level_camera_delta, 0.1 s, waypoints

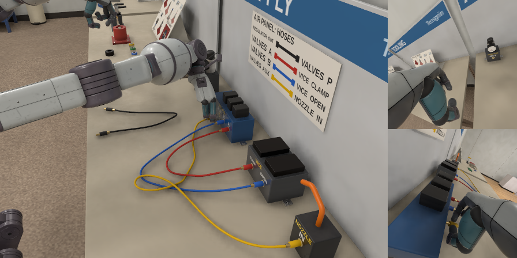R 56 647 1022, 13 99 -2, 12 -4 -99, 3, tips 24 41 133, 28 72 136, 9 56 78. L -379 396 1334, 0 100 0, -66 0 -75, 13, tips 24 -35 133, 26 -82 135, 8 -54 93. Base. Camera 678, 0 56 83, 100 1 0

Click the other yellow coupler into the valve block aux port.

R490502498500499500497t500507498i500494497m500498514 L500500500500500500499t500500500i500500500m499500500 B500500501
